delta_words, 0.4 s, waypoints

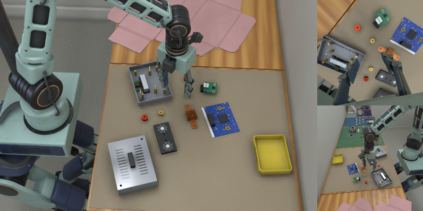R 43 1093 819, 1 100 0, 84 -1 -55, 69. Base. Camera 1176, -1 82 57, 100 1 0

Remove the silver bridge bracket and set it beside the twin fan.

R left 60 away 40 cw 27 B499500500
